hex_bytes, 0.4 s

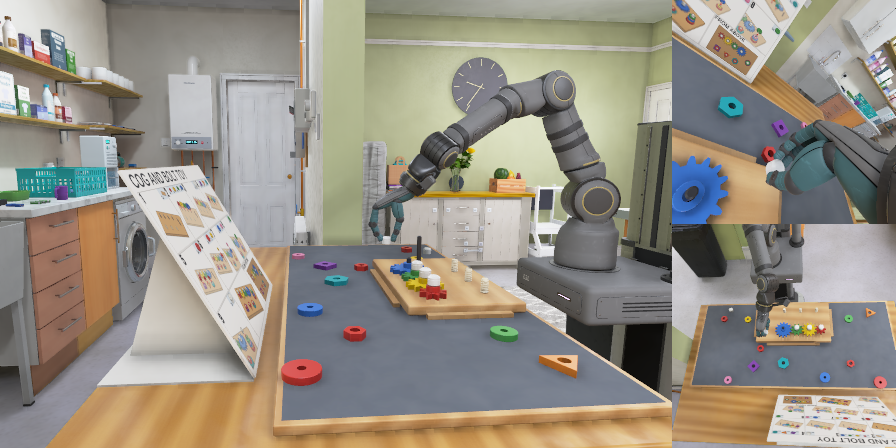R 113 169 978, 0 100 0, -94 0 34, 15, tips 12 25 105, 18 51 105, 4 52 105. Base. Camera 265, 0 14 99, 100 -1 0

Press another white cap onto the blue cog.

9E15C6845800800800FF5800800800800800800800800800800800800
